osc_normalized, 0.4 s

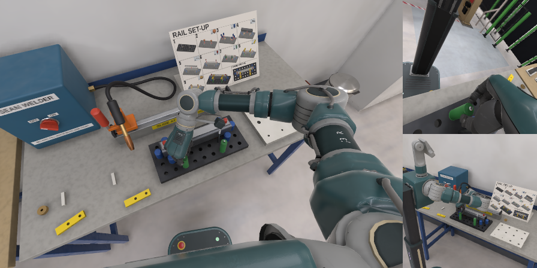R 387 10 88, 0 0 -100, -82 58 0, 9, tips 15 29 124, 15 62 125, 7 45 62, -11 43 56, -22 41 51. Base. Head -9 59. Camera 121 -13 701, 50 -7 -86, -15 -99 0

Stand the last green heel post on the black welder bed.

[0.000, -0.002, -0.004, 0.000, 0.000, 0.000, 0.77, -0.011, -0.142, 0.046, -0.023, 0.153, 0.059, 0.000, 0.000, 0.000, 0.000, 0.000, 0.000, 0.000, 0.000, 0.000, 0.000, 0.000, 0.000, 0.000, 0.000]
